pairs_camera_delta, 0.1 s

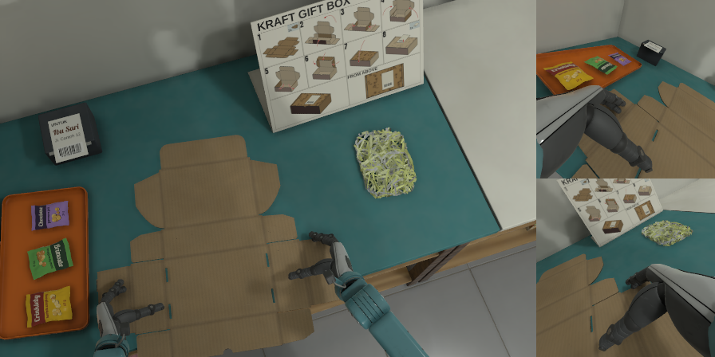R 82 174 1333, -79 2 62, 44 -68 59, 96, tips 15 -12 123, 21 106 124, 4 108 125. L -285 259 1296, 54 -35 77, 84 32 -44, 96, tips 15 12 123, 21 -106 124, 2 -100 126. Base. Camera 1338, 0 -38 -93

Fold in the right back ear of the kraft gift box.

R: position x=-2 y=+2 z=+3 rotation rx=-1.1 ry=-0.4 rz=+0.1 thumb thumb_x=+0 thumb_y=+0 thumb_z=+0 middle middle_x=-3 middle_y=-7 middle_z=+2 | L: position x=-18 y=-33 z=+11 rotation rx=-2.5 ry=+3.7 rz=+3.9 thumb thumb_x=+0 thumb_y=+0 thumb_z=+0 index index_x=+0 index_y=+0 index_z=+0 middle middle_x=-6 middle_y=+1 middle_z=+0 | base forward=+0 left=+0 turn_left=+0.0
